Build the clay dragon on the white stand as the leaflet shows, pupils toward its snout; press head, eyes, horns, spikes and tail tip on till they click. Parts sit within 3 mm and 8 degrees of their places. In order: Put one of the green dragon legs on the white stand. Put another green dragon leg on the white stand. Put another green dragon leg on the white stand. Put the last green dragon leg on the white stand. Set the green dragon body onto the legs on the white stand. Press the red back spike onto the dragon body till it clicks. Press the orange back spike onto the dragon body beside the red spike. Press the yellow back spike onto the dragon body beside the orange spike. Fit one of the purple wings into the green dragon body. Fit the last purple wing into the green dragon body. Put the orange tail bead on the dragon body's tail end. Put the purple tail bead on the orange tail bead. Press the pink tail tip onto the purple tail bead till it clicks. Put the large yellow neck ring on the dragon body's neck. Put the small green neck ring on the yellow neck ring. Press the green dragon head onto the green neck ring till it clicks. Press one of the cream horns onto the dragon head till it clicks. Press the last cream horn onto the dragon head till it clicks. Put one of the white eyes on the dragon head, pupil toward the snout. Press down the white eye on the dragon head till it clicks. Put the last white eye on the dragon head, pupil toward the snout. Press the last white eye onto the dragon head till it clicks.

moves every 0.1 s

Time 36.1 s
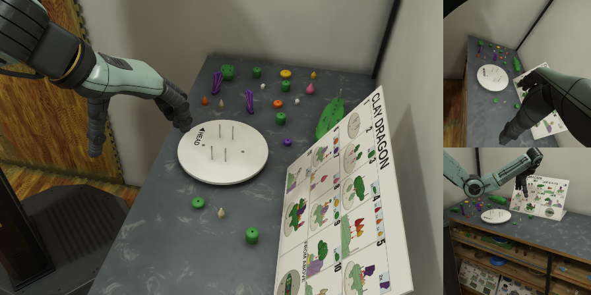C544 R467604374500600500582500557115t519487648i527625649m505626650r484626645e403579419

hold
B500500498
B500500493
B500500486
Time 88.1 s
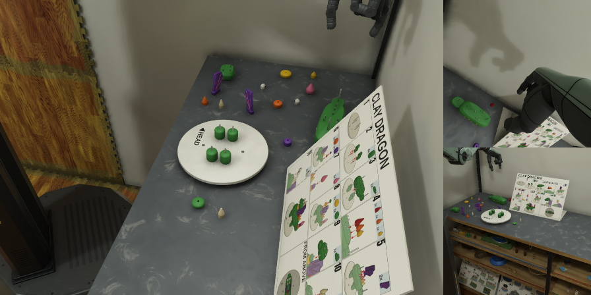C544 R573601454490597476592500461047t520511648i519601650m508553589r487549579e465558474

R500506500e500506500
R500511500e500512500
R500515500e500516500
R500519500e500518500
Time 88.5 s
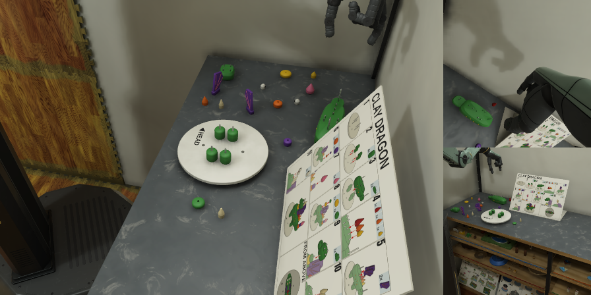C544 R573607454490597476592500461047t520511648i519601650m508553589r487549579e465562474

R500524500e499520500
R500524500e499520500
R500520500e500520500
R500519500e500520500
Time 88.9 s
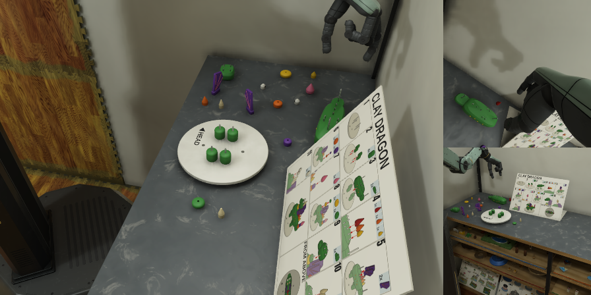C544 R573617454490597476592500461047t520511648i519601650m508553589r487549579e464571474

R500520500e500520500
R500519500e500520500
R500519500e500521500
R500520500e500521500
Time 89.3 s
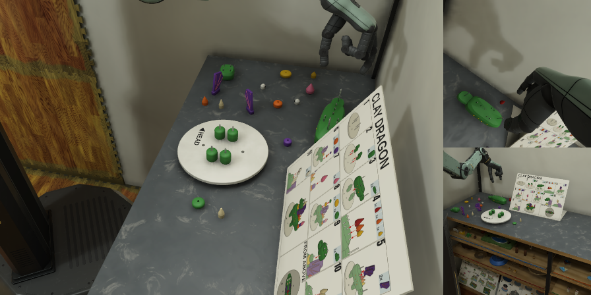C544 R573626454490597476592500461047t520511648i519601650m508553589r487549579e464580474

R500521500e500521500
R500521500e500521500
R499521500e500521500
R499519500e500520500
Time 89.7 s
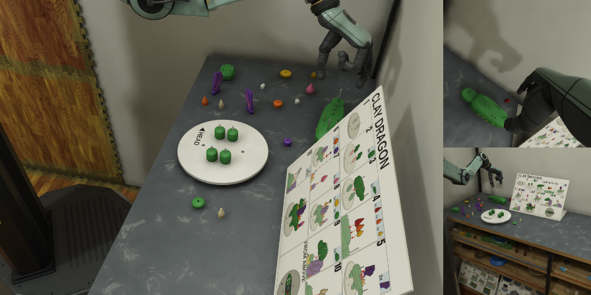C544 R573636454490597476592500461047t520511648i519601650m508553589r487549579e464590474

R500519500e500519500
R500520500e500519500
R500518500e500519500
R500518500e500519500
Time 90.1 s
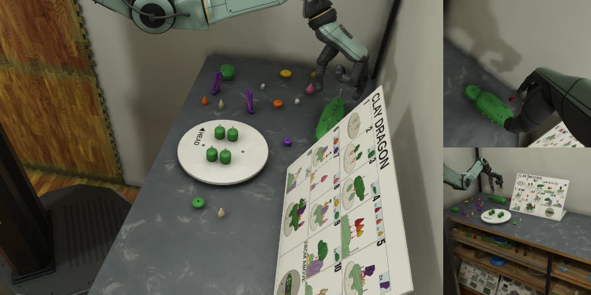C544 R573644454490597476592500461047t520511648i519601650m508553589r487549579e464598474

R500518500e500519500
R500519500e500519500
R500519500e500519500
R500518500e500519500
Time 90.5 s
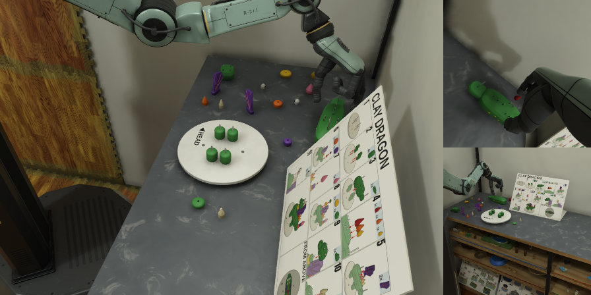C544 R573653454490597476592500461047t520511648i519601650m508553589r487549579e464607474

R500516500e500519500
R500512500e501517500
R500506500e501510500
hold
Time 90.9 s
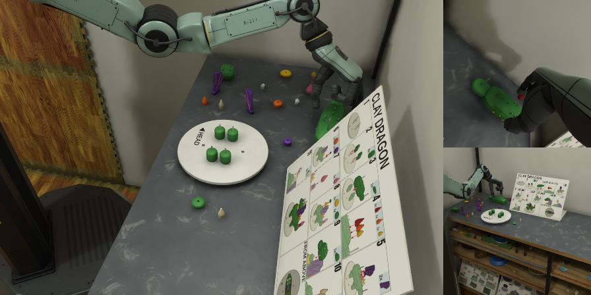C544 R573657454490597476592500461047t520511648i519601650m508553589r487549579e465614474

hold
hold
hold
R500508500
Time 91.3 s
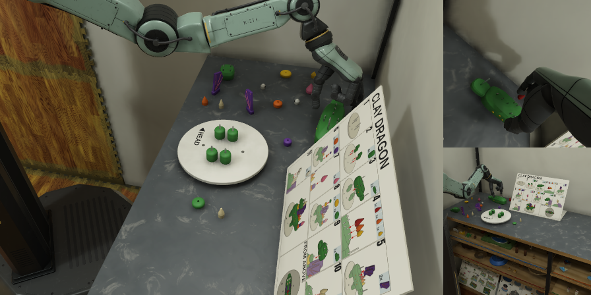C544 R573657454490597476592500461047t520511648i519601650m508553589r487549579e465613473

R500515500
R500518500500501500500
R500517500
R500514500
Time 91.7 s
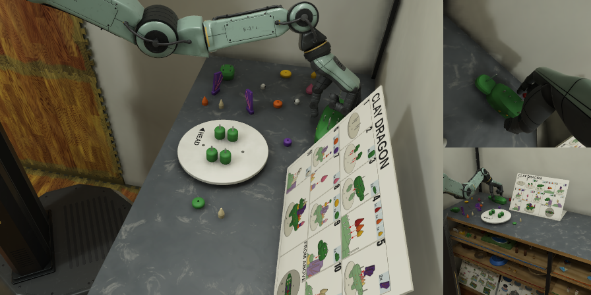C544 R573665454489597476592500460047t520511648i519601650m508553589r487549579e464614474

R500510500
R500506500
R500505500
hold
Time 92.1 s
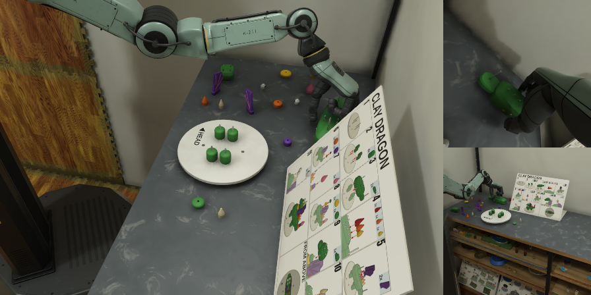C544 R573668454489597476592500460047t520511648i519601650m508553589r487549579e464614474

R500500500
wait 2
R500499500t500503500i500498500
Rt500506500i500495500
R500499500i500495500
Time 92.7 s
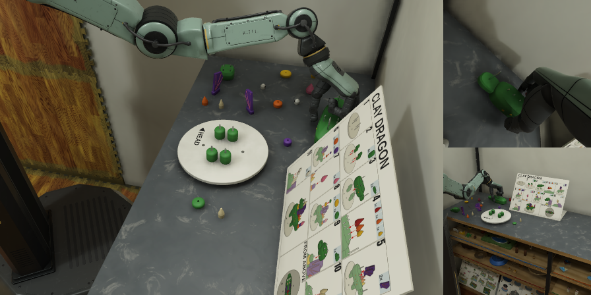C544 R573667454490597476592500460043t520513649i519599650m508553589r487549579e464614474

Rt500505500i500495500
Rt500504500i500495500
Rt500504500i500495500
Rt500504500i500495500
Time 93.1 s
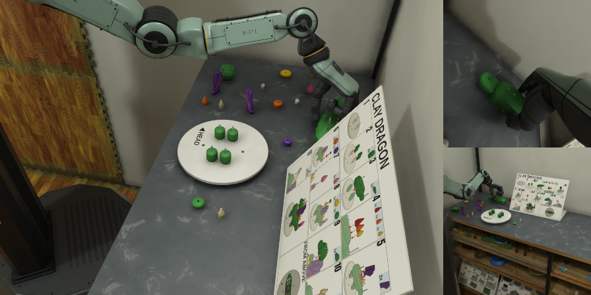C544 R573667454490597476592500460035t519519649i519593650m508553589r487549579e464614474

Rt500505500i501493500
Rt501521496i503478496m500500497r500500498
Rt503536491i505464490m500500496r500500496
R500496500t504540488i506460487m500500496
R500491500t504542487i507458486m500500496r500500497
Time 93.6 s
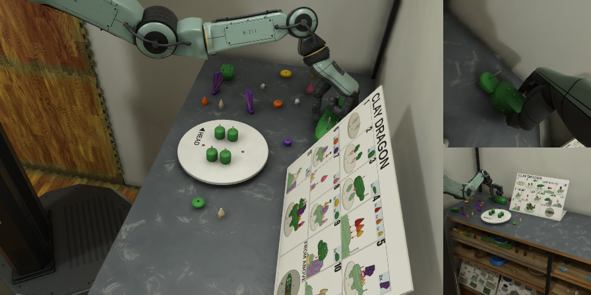C544 R573667454490597476592500460032t520521648i520591650m508553585r487549575e464614474

R500479500m500500496r500500497
R500468500m500500496r500500497
R500456501m500500496r500501497
R500449501t506541488m500500496r500501497
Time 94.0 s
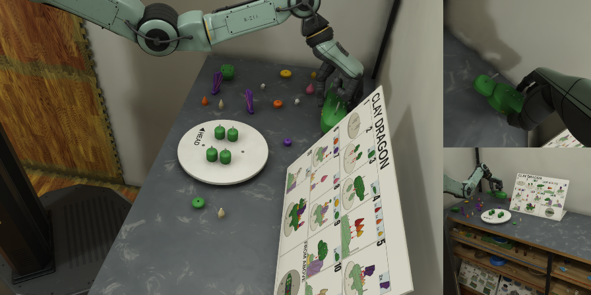C544 R573651454490597476592499460031t518522648i527591651m508553579r487549572e465613474

R500446501
R499447499t508541487i499457485m500501497r500501497
R493450491
R487456482500499501500
